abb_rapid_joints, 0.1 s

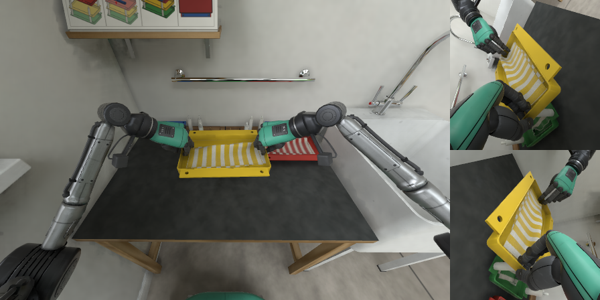R joints 52 47 -36 108 78 -69 -57, 546 -133 155, 43 1 -90, 2 100 2, 0, tips 15 36 125, 26 48 125, 6 49 125, -10 43 56, -22 42 51. L joints 39 26 -13 110 61 -90 -64, 539 144 155, 42 1 -91, -3 100 0, 0, tips 15 -39 124, 23 -52 125, 4 -52 124, -10 -43 56, -22 -41 51. Torso joints 199. Base. Head 0 33. Camera 168 0 511, 73 0 -69, 0 -100 0
T_ROB_R: MoveAbsJ [51.9,46.6,-36.0,107.6,77.7,-68.7,-56.9], vmax, fine, tool0;
T_ROB_R: g_MoveTo 0.0;
T_ROB_R: Set_thumb [15.3,36.1,124.8];
T_ROB_R: Set_index [25.5,48.1,125.0];
T_ROB_R: Set_middle [6.3,49.5,125.4];
T_ROB_R: Set_ring [-9.9,43.1,56.1];
T_ROB_R: Set_little [-21.8,41.7,50.9];
T_ROB_L: MoveAbsJ [38.6,26.4,-12.6,109.6,60.7,-89.9,-63.6], vmax, fine, tool0;
T_ROB_L: g_MoveTo 0.0;
T_ROB_L: Set_thumb [15.3,-38.9,123.7];
T_ROB_L: Set_index [23.3,-52.4,124.6];
T_ROB_L: Set_middle [4.1,-51.8,124.4];
T_ROB_L: Set_ring [-10.5,-42.6,56.1];
T_ROB_L: Set_little [-21.8,-41.5,50.7];
Set_torso [199.2];
Set_base [0.0,0.0,0.0];
Set_head [0.1,32.9];

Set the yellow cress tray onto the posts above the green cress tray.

T_ROB_R: MoveAbsJ [51.9,46.6,-36.0,107.7,77.8,-68.8,-56.9], vmax, fine, tool0;
T_ROB_R: Set_thumb [17.0,56.1,117.5];
T_ROB_R: Set_index [21.6,40.2,121.8];
T_ROB_R: Set_middle [5.5,42.2,121.2];
T_ROB_R: Set_ring [-10.0,43.3,56.0];
T_ROB_R: Set_little [-21.3,41.5,51.3];
T_ROB_L: MoveAbsJ [38.6,26.4,-12.5,109.7,60.7,-89.9,-63.5], vmax, fine, tool0;
T_ROB_L: g_MoveTo 0.6;
T_ROB_L: Set_thumb [17.6,-54.1,117.8];
T_ROB_L: Set_index [22.8,-49.5,123.6];
T_ROB_L: Set_middle [5.4,-42.9,119.5];
T_ROB_L: Set_ring [-10.7,-42.9,56.0];
T_ROB_L: Set_little [-21.0,-40.6,51.1];
Set_base [4.9,-0.1,0.0];
